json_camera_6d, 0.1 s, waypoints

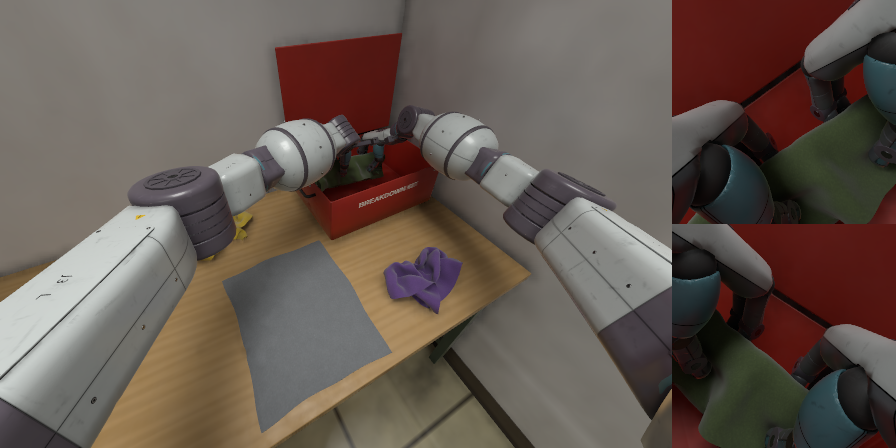R 119 -222 971, -14 66 73, -59 -65 47, 15, tips 25 41 152, 29 79 154, 6 73 153. L 19 -195 942, 6 60 80, 23 77 -60, 10, tips 23 -45 152, 30 -78 154, 7 -74 153. Base. Head -12 45. Camera 1422, 0 -71 -71
{"right": {"position": [0.119, -0.222, 0.971], "rotation": [-0.793, 0.365, -0.487, -0.591, -0.653, 0.474], "gripper": 0.015, "thumb": [0.025, 0.041, 0.152], "index": [0.029, 0.079, 0.154], "middle": [0.006, 0.073, 0.153]}, "left": {"position": [0.019, -0.195, 0.942], "rotation": [0.971, -0.220, 0.090, 0.230, 0.770, -0.596], "gripper": 0.010, "thumb": [0.023, -0.045, 0.152], "index": [0.030, -0.078, 0.154], "middle": [0.007, -0.074, 0.153]}, "base": [0.000, 0.000, 0.000], "head": [-0.211, 0.786]}

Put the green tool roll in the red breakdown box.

{"right": {"position": [0.120, -0.222, 0.970], "rotation": [-0.791, 0.367, -0.489, -0.596, -0.641, 0.483], "gripper": 0.001, "thumb": [0.024, 0.062, 0.145], "index": [0.029, 0.062, 0.149], "middle": [0.006, 0.069, 0.152]}, "left": {"position": [0.018, -0.195, 0.939], "rotation": [0.971, -0.220, 0.090, 0.230, 0.778, -0.584], "gripper": 0.000, "thumb": [0.024, -0.065, 0.144], "index": [0.029, -0.062, 0.149], "middle": [0.007, -0.070, 0.151]}, "base": [0.000, 0.000, -0.001], "head": [-0.212, 0.786]}
